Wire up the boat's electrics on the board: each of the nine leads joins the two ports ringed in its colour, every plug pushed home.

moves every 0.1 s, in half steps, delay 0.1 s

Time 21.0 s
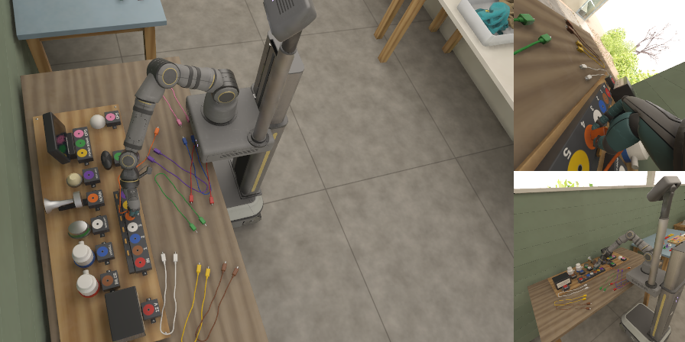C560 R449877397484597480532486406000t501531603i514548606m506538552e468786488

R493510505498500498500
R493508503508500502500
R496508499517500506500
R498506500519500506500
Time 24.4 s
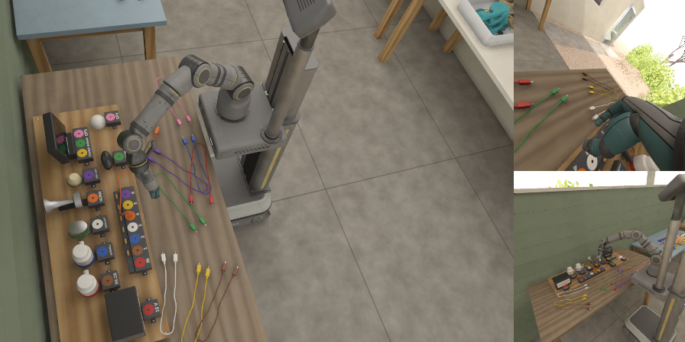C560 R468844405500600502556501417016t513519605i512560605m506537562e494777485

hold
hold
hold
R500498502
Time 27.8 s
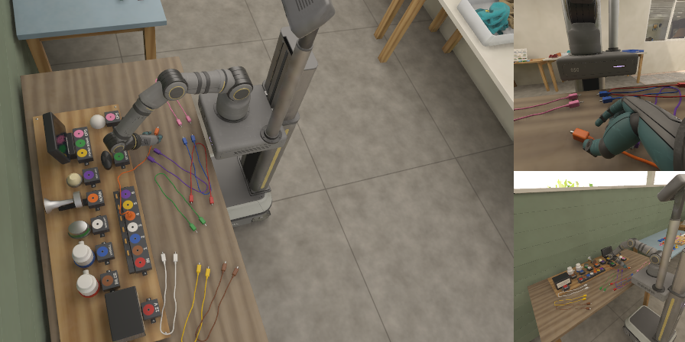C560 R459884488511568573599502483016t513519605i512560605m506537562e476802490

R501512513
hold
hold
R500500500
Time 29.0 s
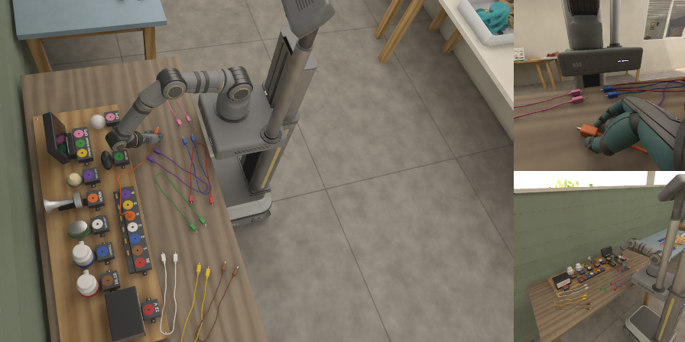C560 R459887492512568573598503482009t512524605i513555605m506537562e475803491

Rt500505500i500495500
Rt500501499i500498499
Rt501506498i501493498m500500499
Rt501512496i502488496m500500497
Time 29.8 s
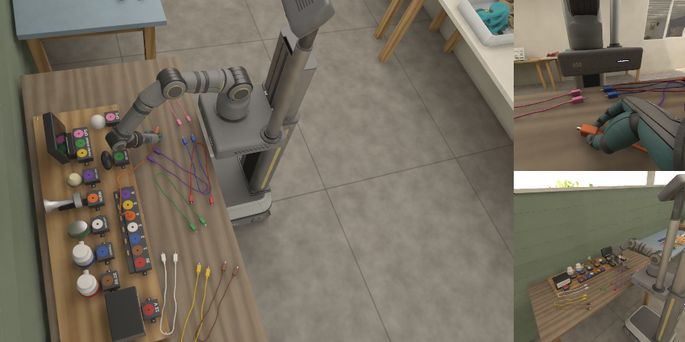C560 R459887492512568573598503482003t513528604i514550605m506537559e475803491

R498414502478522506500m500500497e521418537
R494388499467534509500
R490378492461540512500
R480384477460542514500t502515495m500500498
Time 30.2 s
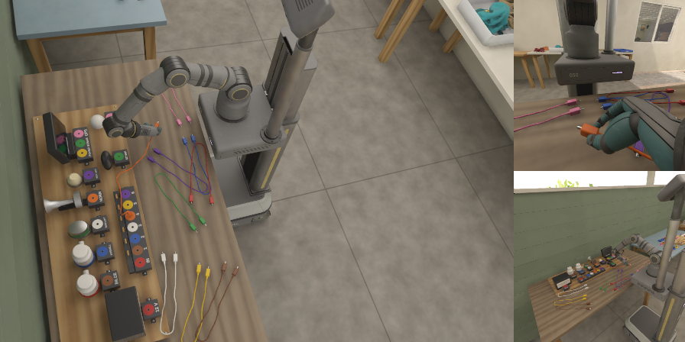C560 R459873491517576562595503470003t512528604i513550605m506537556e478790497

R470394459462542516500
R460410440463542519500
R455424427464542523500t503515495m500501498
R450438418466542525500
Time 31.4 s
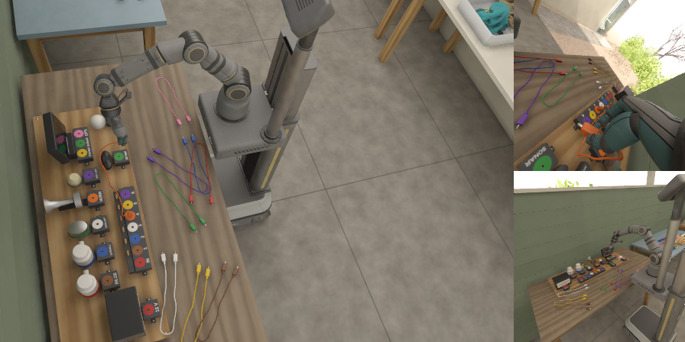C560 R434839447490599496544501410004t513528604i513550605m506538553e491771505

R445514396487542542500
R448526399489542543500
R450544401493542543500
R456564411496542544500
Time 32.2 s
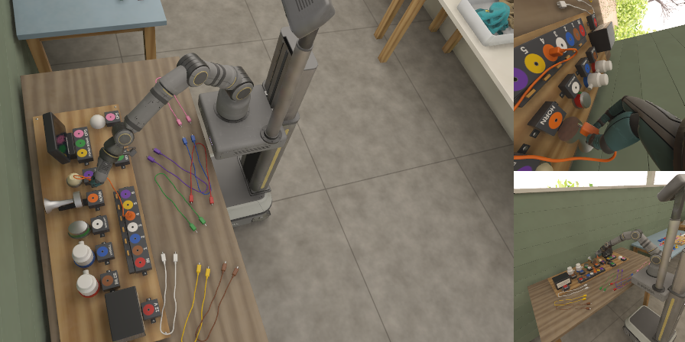C560 R415855414441581505491500400004t513528604i513550605m506538553e493778484

R495572487502512517500
R497546493
hold
hold
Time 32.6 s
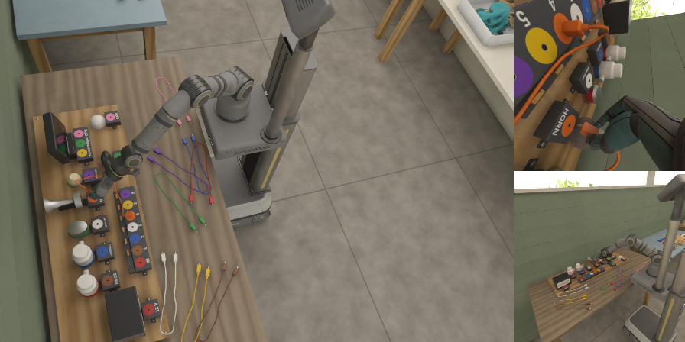C560 R413868410433573513481500402004t513528604i513550605m506538553e496786472

hold
hold
hold
hold
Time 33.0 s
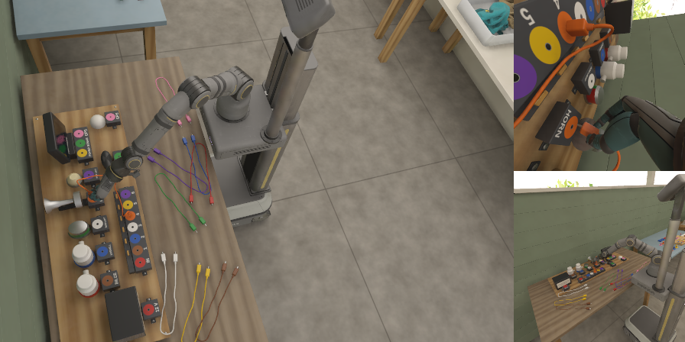C560 R413869410432572513481500402004t513528604i513550605m506538553e495787472

hold
hold
hold
hold
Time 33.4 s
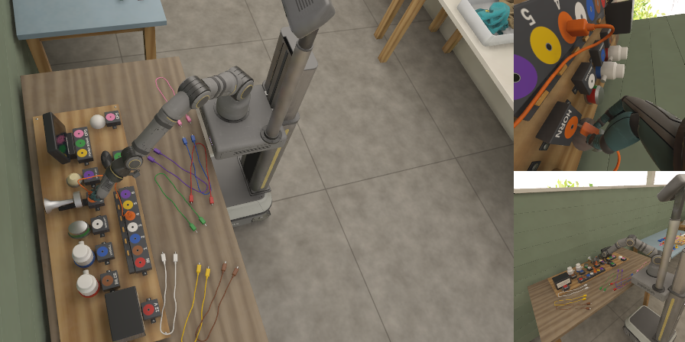C560 R413869410432572513481500402004t513528604i513550605m506538553e495787472

hold
hold
hold
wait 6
R491508502497500516500e487508505
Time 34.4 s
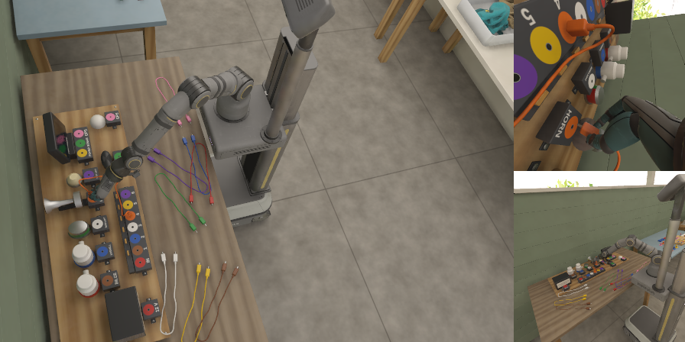C560 R413869410432572513481500402004t513528604i513550605m506538553e495787472

R485514501496500530500e479520504
R484516500494500536500
R488510499493500531500
R494504501496500520500
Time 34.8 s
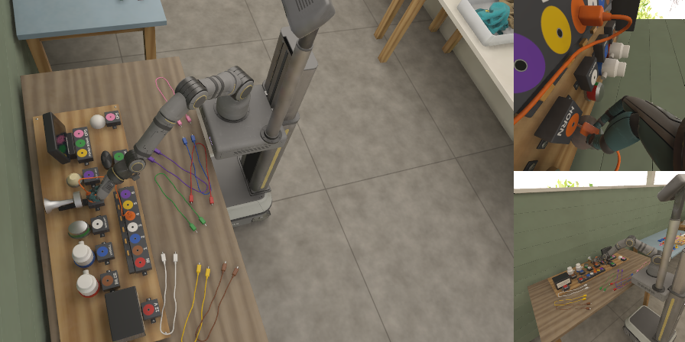C560 R411871410423562512481495402004t513528604i513550605m506538553e493790472

R496500501
hold
hold
hold
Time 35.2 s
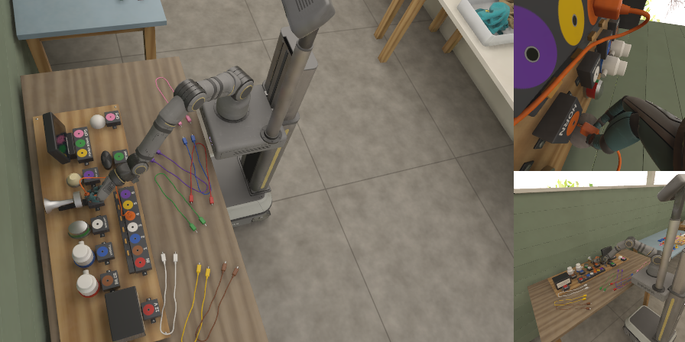C560 R410871409418556511482492402004t513528604i513550605m506538553e492792472

hold
hold
hold
Rt501514495
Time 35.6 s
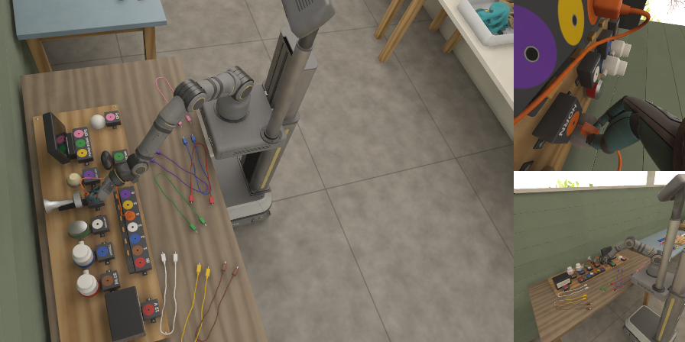C560 R410871409418556511482492402004t513528604i513550605m506538553e492792472

hold
hold
hold
R502500502
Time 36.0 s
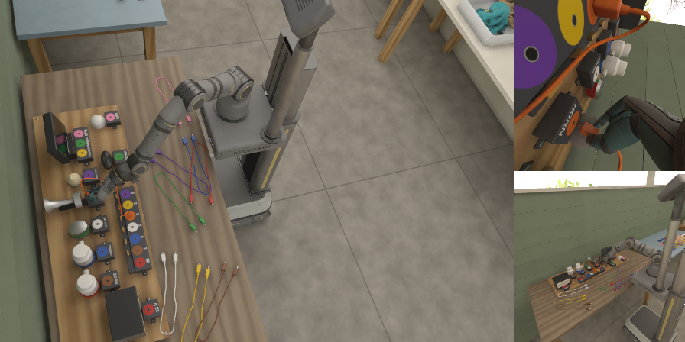C560 R410871409418556511482492402003t512528604i513550605m506538553e492792472

R505500505
R511498506
R513498507
R513498507
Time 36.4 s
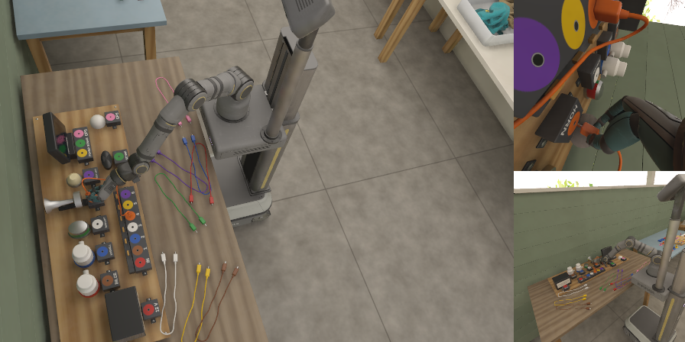C560 R411871410418556511482492402003t512528604i513550605m506538553e493791472

R507500506
R503504505
R500506502
R500506502
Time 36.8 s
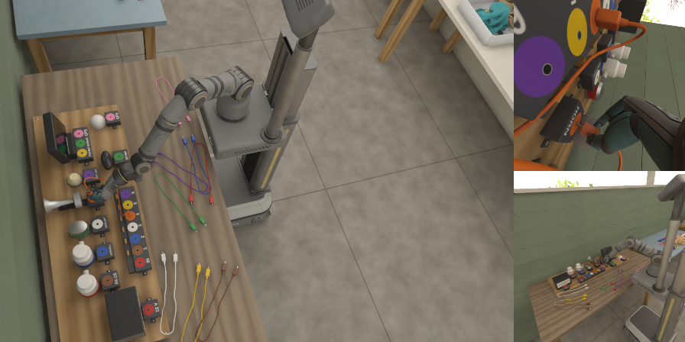C560 R412872411418556511482492402003t512528604i513550605m506538553e493790472

R502504500
R504504501
R504504499
R504504499
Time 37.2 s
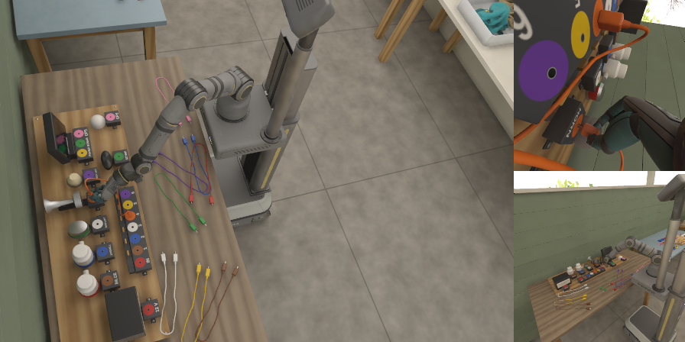C560 R413872410417555511482492402003t511528604i513550605m506538553e493791472

hold
hold
hold
R498504502
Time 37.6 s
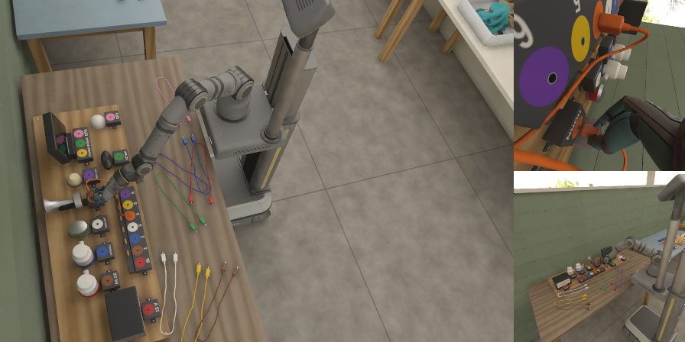C560 R413873410417555511482491402003t511529604i513551605m506538553e493791471

R496504501
R498504502t504514496
R500504500
R504504501
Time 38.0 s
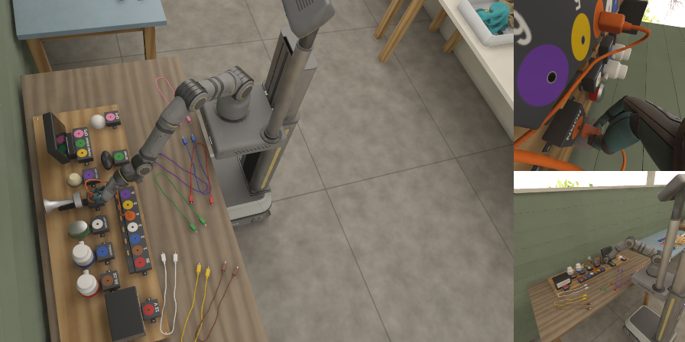C560 R413873410417555511482491402003t510529604i513551605m506538553e493791471

R506506501
R503506505
R498504508t506514495
R494504507
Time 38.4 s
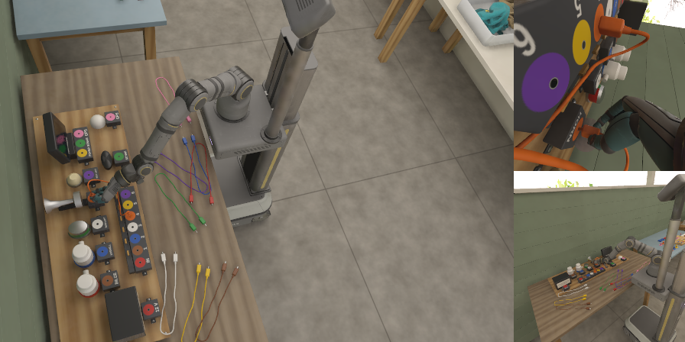C560 R414873410417555510482491402003t510529604i513551605m506538553e493791471

R493504505
R496506501
R500506500
hold
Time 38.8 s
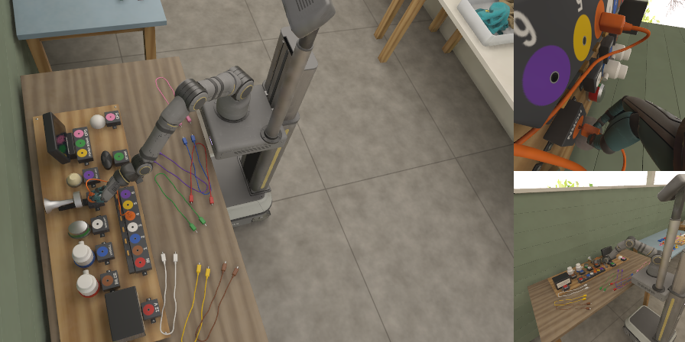C560 R413873410417555510482491402003t511529604i513551605m506538553e493791471

hold
hold
R498504502497498485500
R498504502494498470500
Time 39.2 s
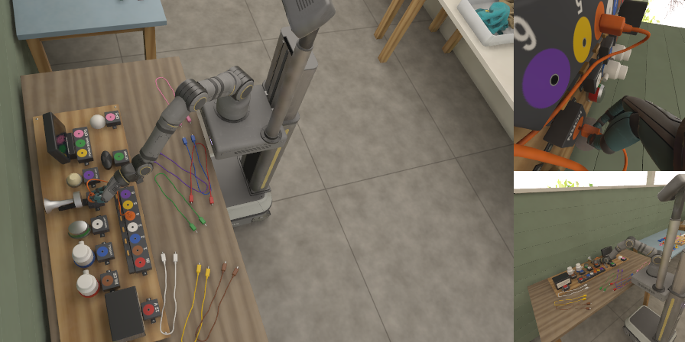C560 R413873410418556510482491402003t511529604i513551605m506538553e493791471

R495504503492496461500
R495504503492496459500
R495500503492496459500
R495500503492496459500
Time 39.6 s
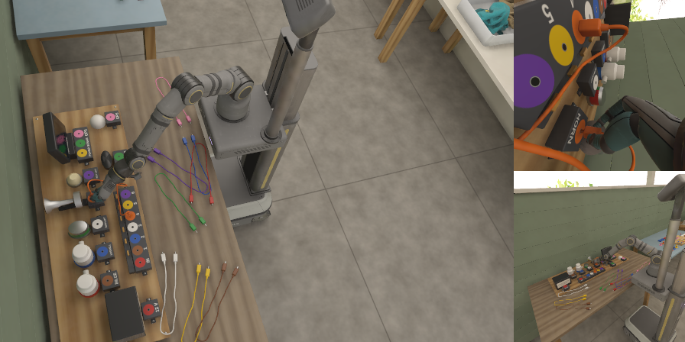C560 R413874410432573506482491402003t513529604i513551605m506538553e489789476

R495500505492496459500
R493500505492496459500
R493502505492496459500
R493502503492496459500t500514495
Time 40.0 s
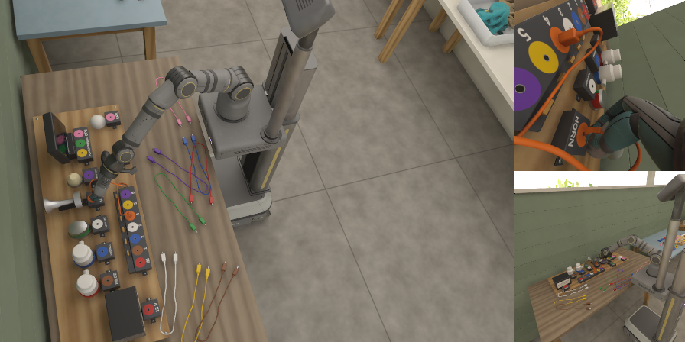C560 R413874410453588501482491402003t514529604i513551605m506538553e484790483

R495502503493496458500
R497502503492496459500
R497504503496498472500
hold
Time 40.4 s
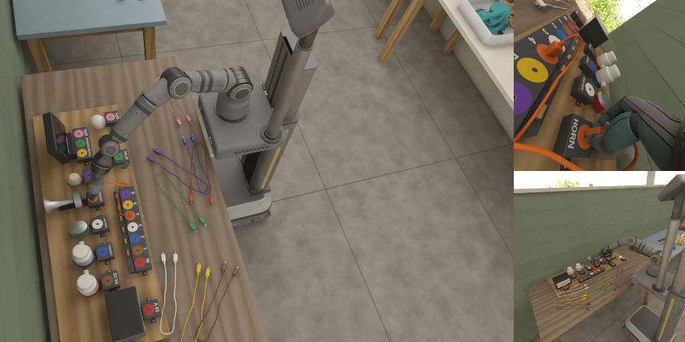C560 R413874410475597496482491402003t511529604i513551605m506538552e479796487

R502504502
hold
hold
R502504500502498498500t504521492i504479491
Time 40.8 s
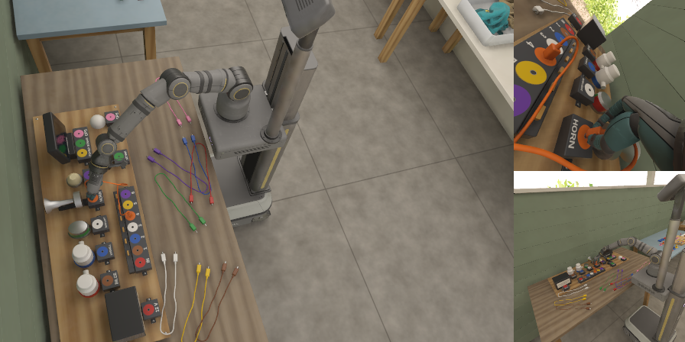C560 R413874410478597496481492402003t511529604i513551605m506538552e478798487

R500504500505498497500t504525489i505475488
R500506502502500498500i505474487
R502510502498500500500t505526488
R503512503
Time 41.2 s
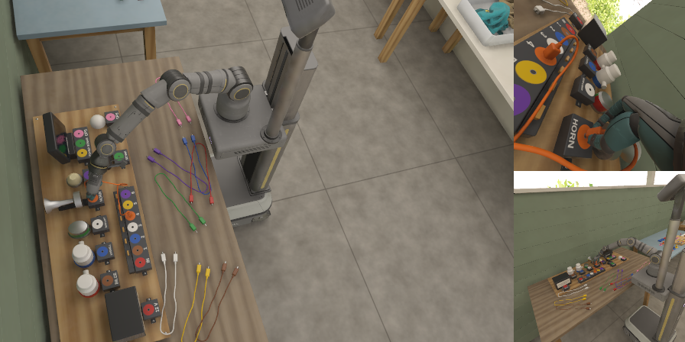C560 R413874410478598497482493402002t511529604i513550605m506538552e478798486

R503514503500500498500
hold
R502512500
hold
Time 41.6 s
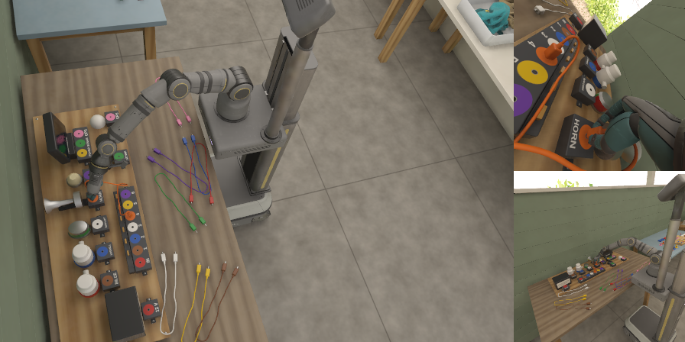C560 R413874410478598496482492402002t510530604i513550605m506538552e478798487

hold
R502514502t506527487i505472486
R500518502t507529486i506471484
R502520502
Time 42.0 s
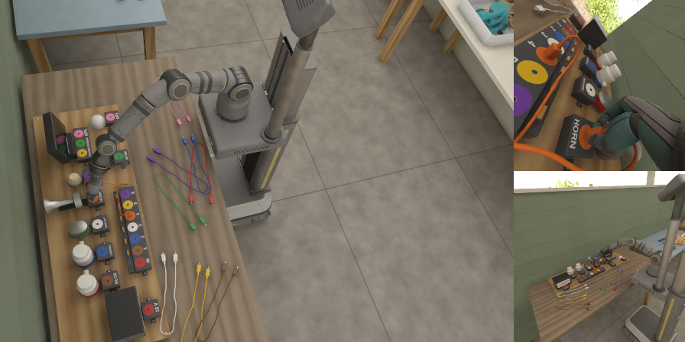C560 R413875410478598496482492402002t509530604i514550605m506538552e478798486

R503520503498500498500
R505520503496500499500
R505520503496500499500
R503520505492498500500
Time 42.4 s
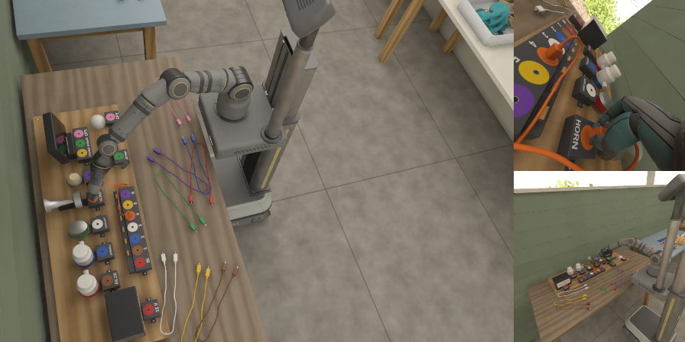C560 R414875410478597495481490402002t507530603i513550605m506538552e478798487

R499520506490498500500
R495520505498500498500
R494520501509500496500
R495520497518500494500
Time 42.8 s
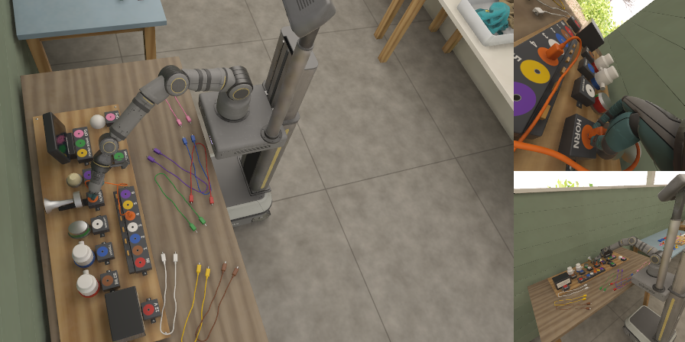C560 R414875411477597491482487403001t506530603i513549605m506538552e476799490

R499520496520500494500
R502514498511500496500
R506514501500500500500
R503514503494500499500
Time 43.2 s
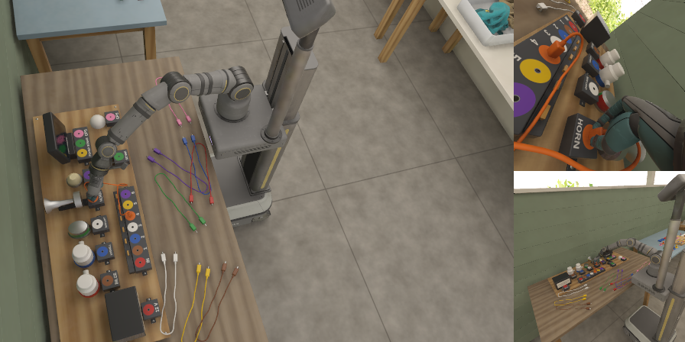C560 R414876410479598499481495402002t506529603i513549605m506538552e479800485

R501514504494498499500
hold
R500514502
hold
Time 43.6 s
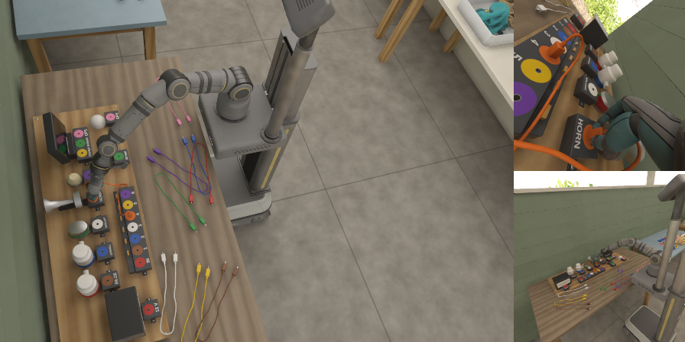C560 R414876410478597495482491402001t506530603i513549605m506538552e478799487

hold
R500506502t510529487i506473486
R500498502502500498500t509521492i504481491m500500502
R500490502t508504499i501497498m499499505
R502476502505502497500t507491501i500509500m499497507
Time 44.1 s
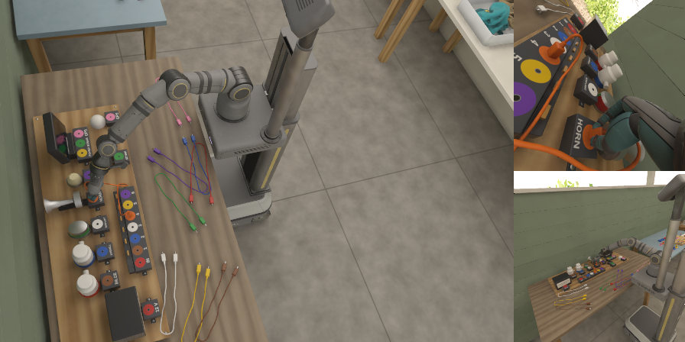C560 R414876410479598496482492402002t506529604i513549605m506538553e478799487

R507440504506506493500t507490501i500510501m499499508
R511404505505510487500t505490501i499510501m500500506
R513392505501516478500t501494500i499505500m500501504
R511394505498522471500t500498500i499501500
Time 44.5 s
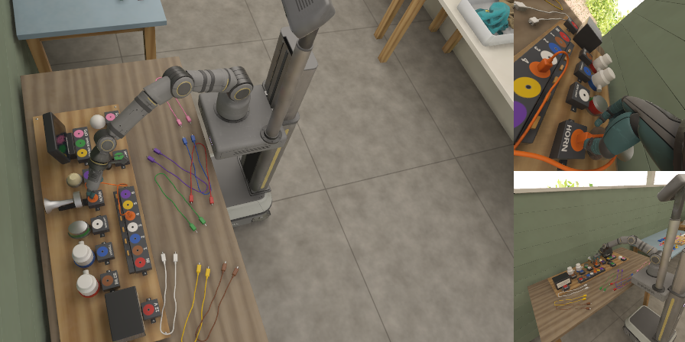C560 R415864411484599500477496403016t513520605i513560606m505536562e481793486

R509400504497526469500i500499500
R509408504498524471500t500501500
R507440504498516481500
R503472503
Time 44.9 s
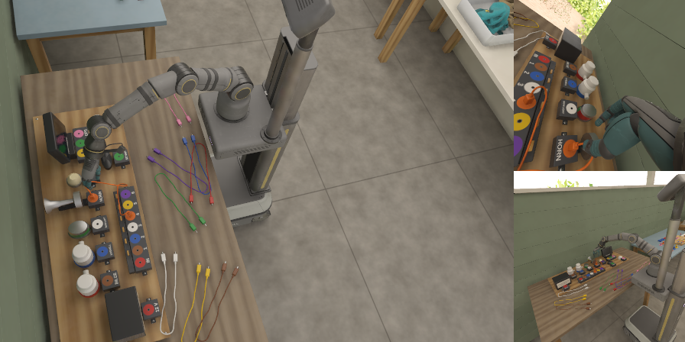C560 R418846411503600499463500407017t513519605i513560606m505536563e484788485

hold
hold
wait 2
B496500500
B483500500
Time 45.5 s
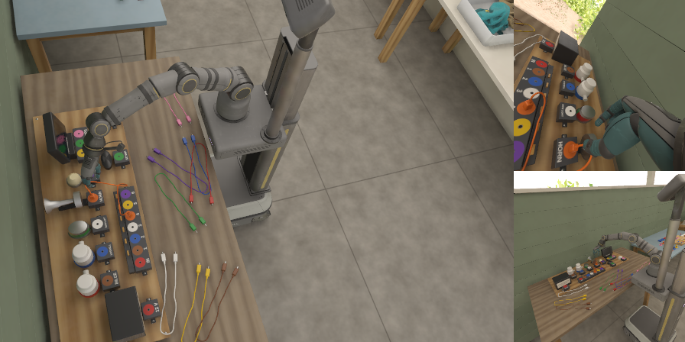C560 R418845411504600499461501408016t513519605i513560606m505536563e485787485

B468500500
R507492504500500500500 B460500500
R505494503 B463500500
B475500500
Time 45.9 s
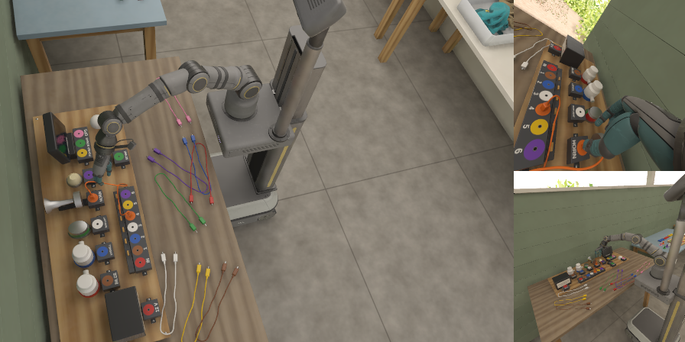C560 R432844416505600499461501408016t513519605i513560606m505536563e499787490

hold
hold
hold
hold
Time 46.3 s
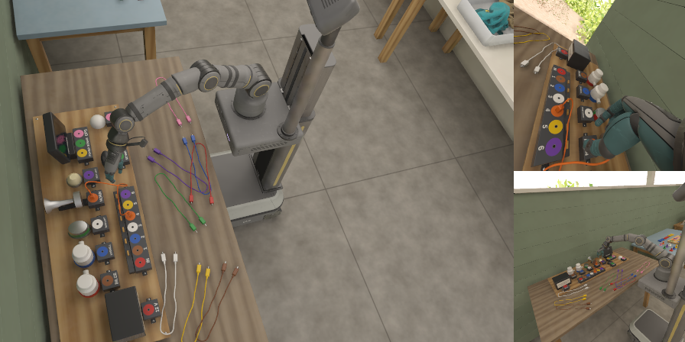C560 R435845417505600499461501408016t513519605i513560606m505536563e502788491

hold
hold
hold
R505502522499504496500
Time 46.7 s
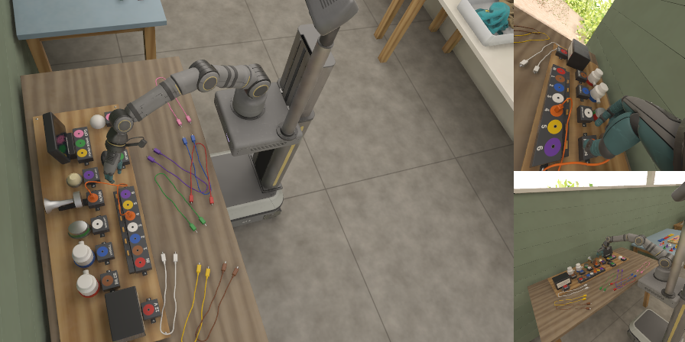C560 R435845417505600499461501408016t513519605i513560606m505536563e501787491

R514508548496508491500
R525512581493512486500
R533516603491516484500
R536518616490520481500
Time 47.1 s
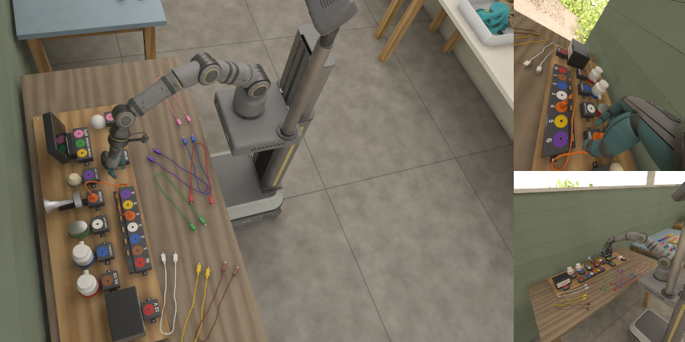C560 R437846424509599496457501410016t513519605i513560606m505536563e503781496

R538520619488520479500
R538522619488520479500
R538522619488518479500
R537522621488518481500
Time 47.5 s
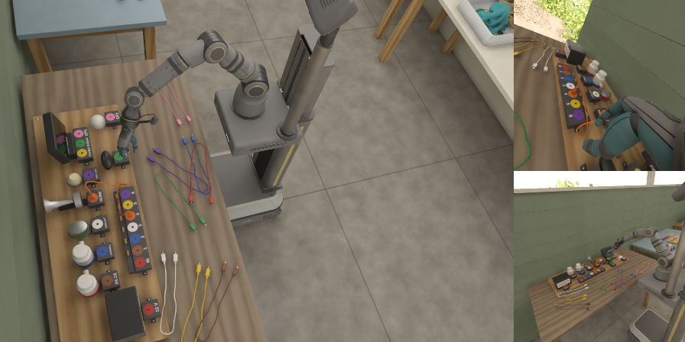C560 R445850448521597486444500417016t513519605i513560606m505536563e509769515

R537522621486518481500
R537522619486520481500
R537522619486520481500
R537522619485520482500
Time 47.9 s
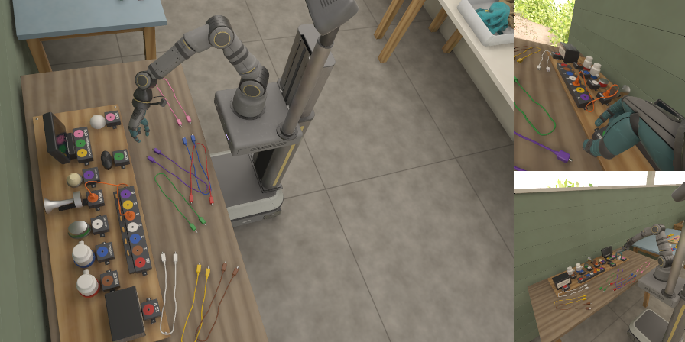C560 R452854467529593475436500423016t513519605i513560606m505536563e512766524

R537522619483520482500
R537524619483518484500
R539524619483518484500
R539524619483518484500
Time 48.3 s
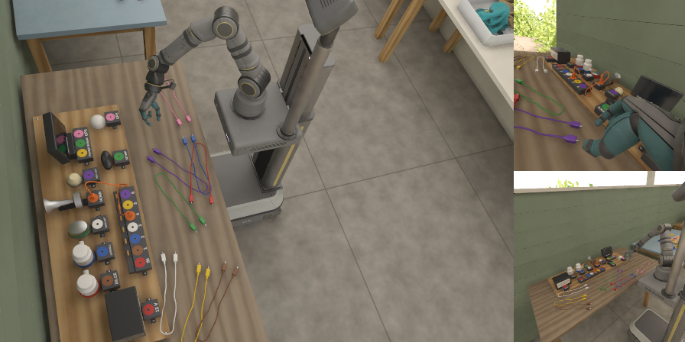C560 R459858489535586462426500432016t513519605i513560606m505536563e517765534

R540526617483520484500
R540532615483520486500
R542540607483520486500
R539558584482518488500
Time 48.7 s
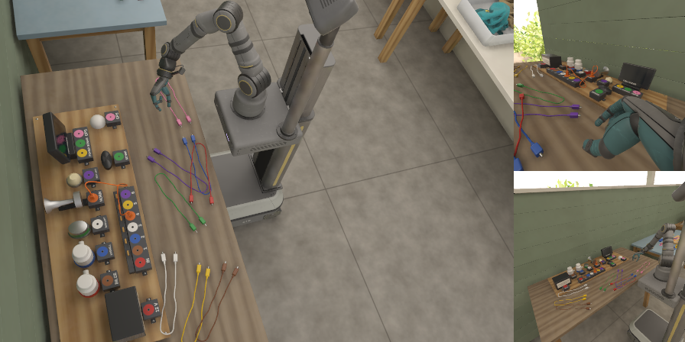C560 R468863513536576446417500444016t513519605i513560606m505536563e518769546

R535572555484516488500
R524572520489510494500
R515558497
R508536492
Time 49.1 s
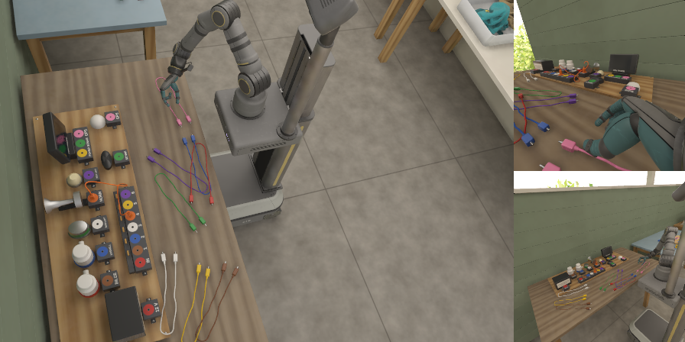C560 R473874522535568436413500451016t513519605i513560606m505536563e516776555

R503514495500500498500
hold
hold
R498500500
